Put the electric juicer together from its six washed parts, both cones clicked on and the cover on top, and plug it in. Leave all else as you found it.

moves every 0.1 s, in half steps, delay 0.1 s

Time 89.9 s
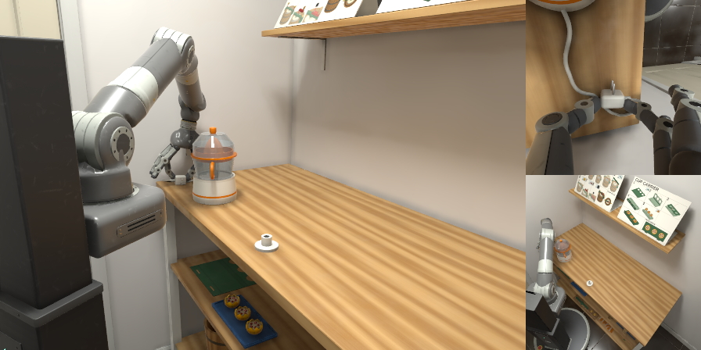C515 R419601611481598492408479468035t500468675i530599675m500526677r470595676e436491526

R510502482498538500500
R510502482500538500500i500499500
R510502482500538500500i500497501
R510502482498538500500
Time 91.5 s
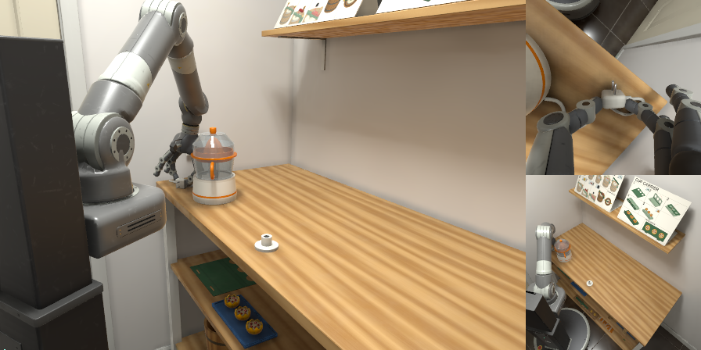C515 R423601601480598507412479543035t500471675i530595676m500529678r470594676e434477517

R497508495477498512500t500505499m500486497
R495508495471496515500m500487497
R495508495468496516500t500504499m500488497
R495510497468496516500m500489497
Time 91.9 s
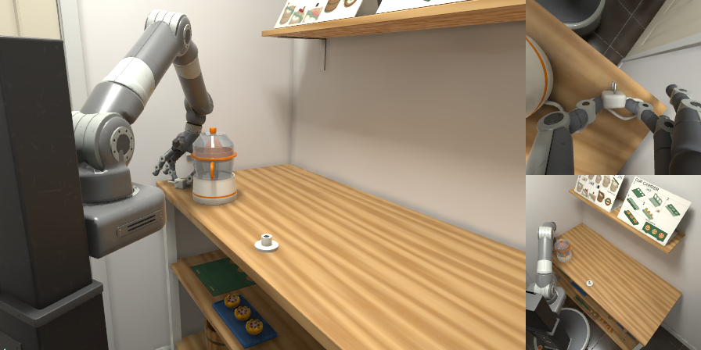C515 R422601600472595489413480544035t500471675i530595676m500530678r470594676e436488524

R495510495468496516500t500503500
R495510497468494518500m500490498
R495510497468494518500i500501500r500501499
R493510496468496516500i500502499r500502499
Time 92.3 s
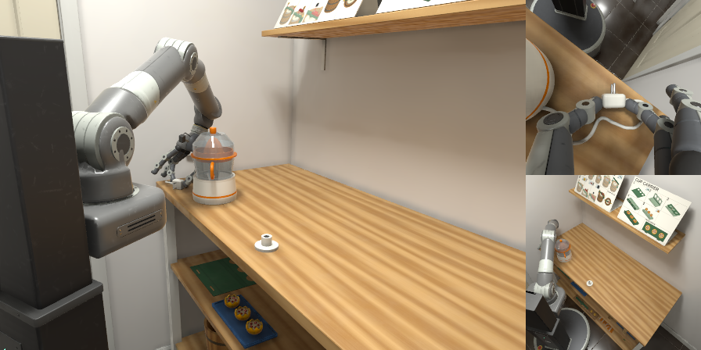C515 R421602599462586466413480545036t500470675i530595676m500529678r470594676e437507533

R491508494475498513500m500491498r500503499
R493508495482498511500
R495506495488498508500i500502499r500502499
Ri500502499
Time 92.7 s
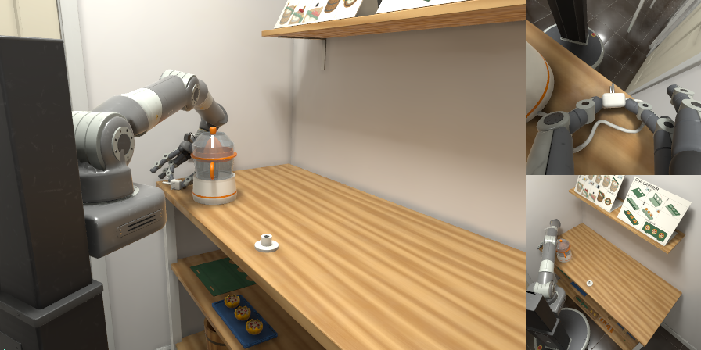C515 R420603598456576452414480547036t500470675i530597675m500529678r470598675e436523538

Ri500502499r500501499
Ri500502499
Rt500506498i500504498m500487496r500504498
Rt500516495i500506497m500472490r500506497
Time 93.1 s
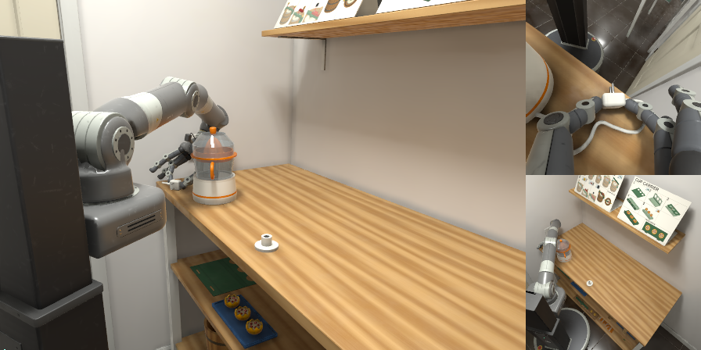C515 R420603598455575451414480547036t500470675i530599674m500529678r470599674e436524538

R498502498500500500500t500527489i500504498m500456479r500504498
R500498498506500499500t500531487i500499501m500451475r500499501
R498494498515502497500i500495503r500495503
R497486495524504495500t500531487i500494503r500494503
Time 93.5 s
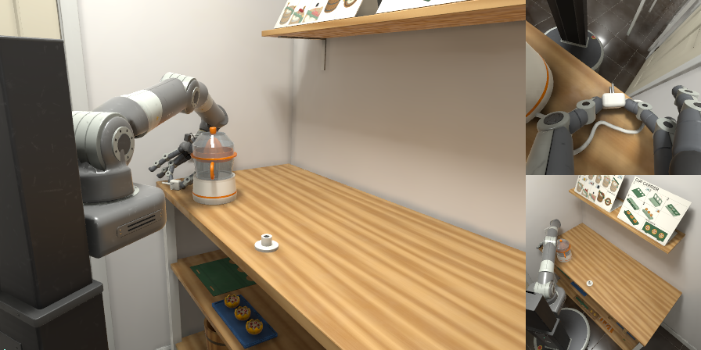C515 R420603598456577454414479547034t500471675i530602673m500528678r470602673e437521537

R497482493530504492500r500495502
R496478491533506490500i500497501r500496502
R496476491533508488500
R495476493535508487500i500498501
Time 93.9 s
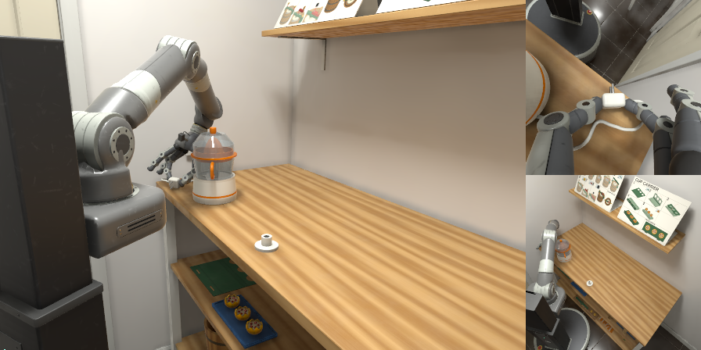C515 R419599597460588474414474545034t500471675i530596676m500528678r470596676e439497529

R493478493535510487500
R493480493533512488500
R495482493531514488500
R497484495529518487500
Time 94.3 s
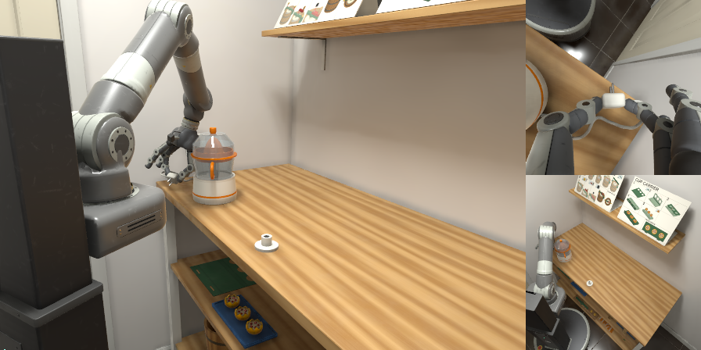C515 R417595596469595503416471546034t500471675i530595676m500528678r470595676e436473512

R496484497529520489500
R498486502529522489500
R500488502526524491500
R499488504524526493500
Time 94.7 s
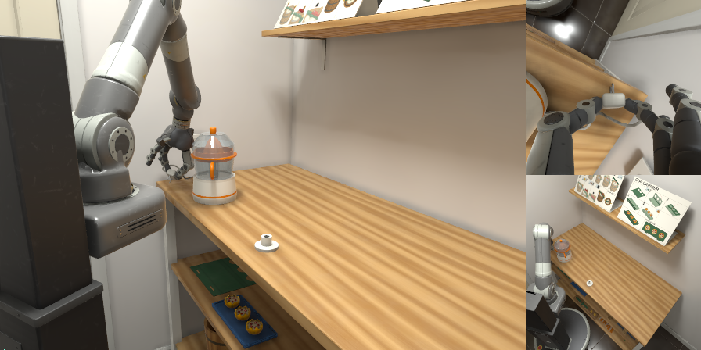C515 R417592596479594528422467553034t500471675i530595676m500528678r470595676e431463502

R499490504522528492500
R499490506520530494500
R501490506518530493500
R503492507516532493500
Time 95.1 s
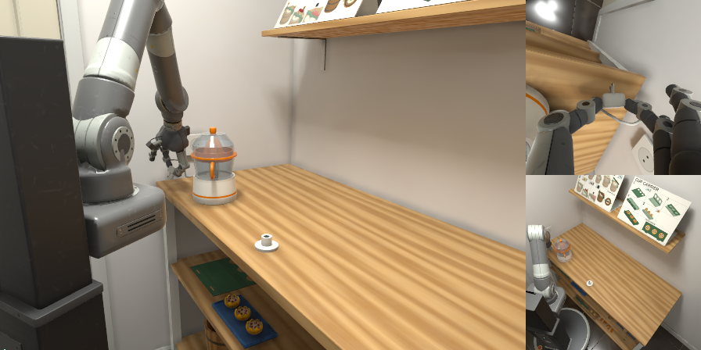C515 R417589598492589546434461564034t500471675i530595676m500528678r470595676e423458497

R502494509515532495500
R504492511521526498500
R508492510526520501500
R510492510530514502500
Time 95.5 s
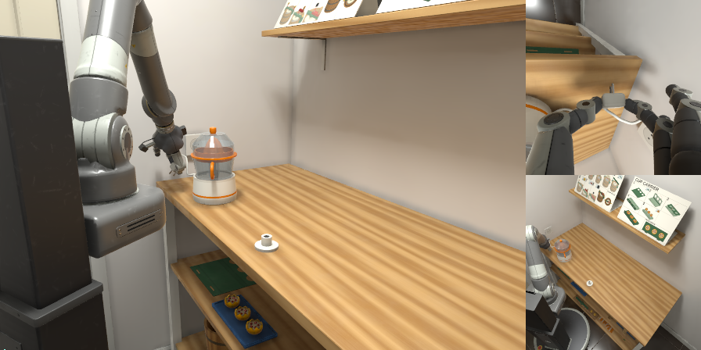C515 R418588600503580559448451570034t500471675i530595676m500528678r470595676e414456496

R511492515532510502500
R511492516534510505500e524510513
R511492518534512505500e516514522
R508492520534514505500e511520529
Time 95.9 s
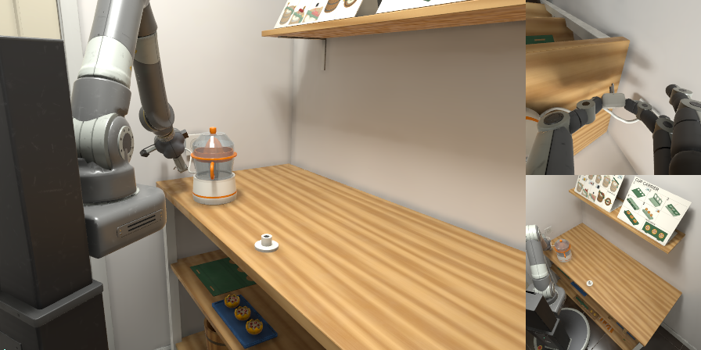C515 R421585604507563577456433559034t500471675i530595676m500528678r470595676e418458498

R510494522533516507500e505526536
R511494525533516507500
R511492527532518504500
R509492526531520506500
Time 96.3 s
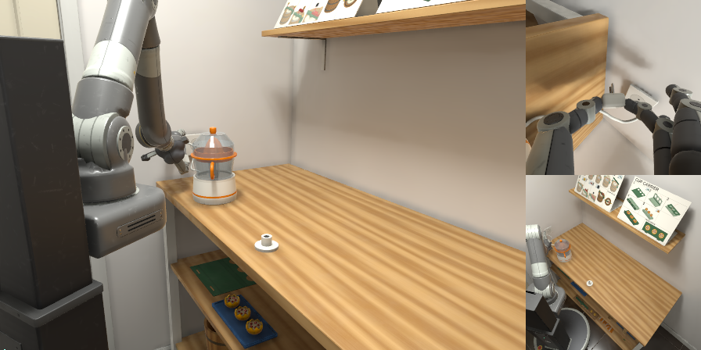C515 R423584610515543589466418546034t500471675i530595676m500528678r470595676e419464507

R509492528531520506500
R513494529529520506500
R515492527529520508500
R517492528531518508500
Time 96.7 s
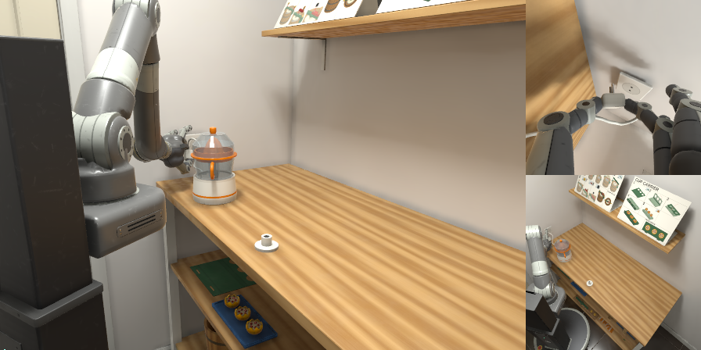C515 R426582617528524593478407530034t500471675i530595676m500528678r470595676e418473516

R521492529531518506500
R523492527533516509500
R524490525533512509500
R522492521533506511500
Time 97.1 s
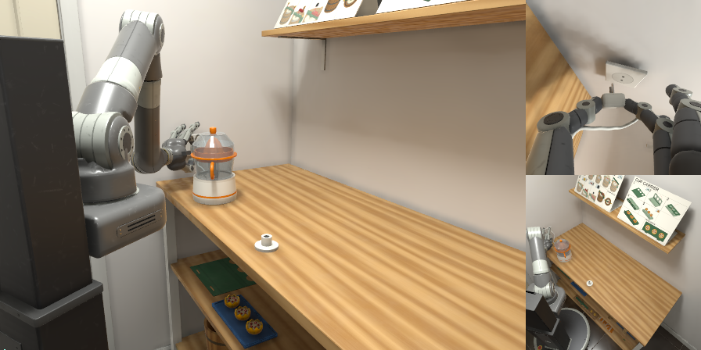C515 R431580622537506593487402512034t500471675i530595676m500528678r470595676e418482523

R519494518533500511500
R512498513527496509500
R503500507517492507500
R500498502510494502500
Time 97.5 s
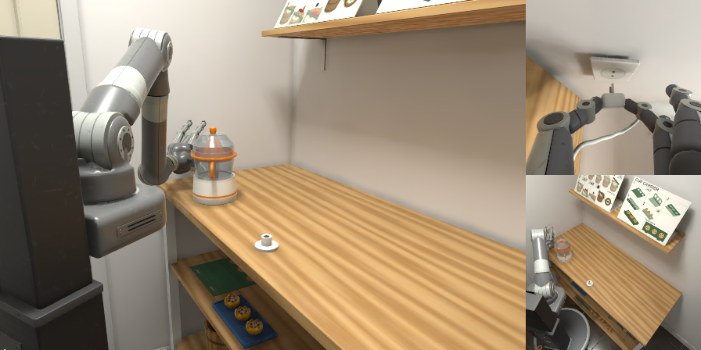C515 R434579626536489593496401489034t500471675i530595676m500528678r470595676e422493530

R500498500
R500500500500500500500
hold
hold
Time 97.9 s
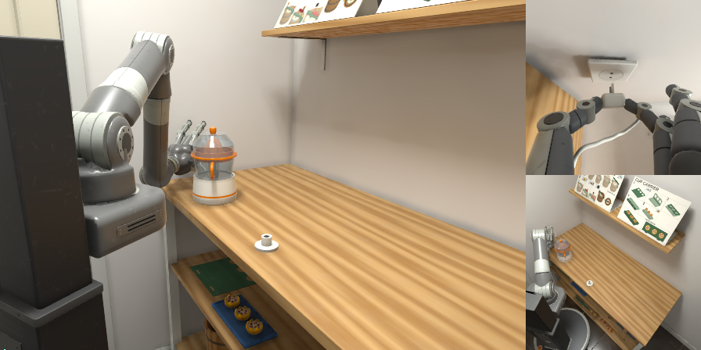C515 R434578625535487593496401488034t500471675i530595676m500528678r470595676e422494531

R500500510504502493500
R496502522509506485500
R491504527509506487500
R489502522506502491500
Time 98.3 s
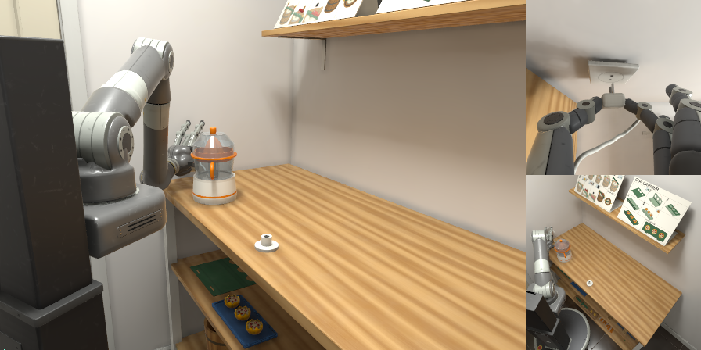C515 R433579629537480591489402483034t500471675i530595676m500527678r470595676e420500534

R493498517
R495498515
R493498513500500500500
R494498511
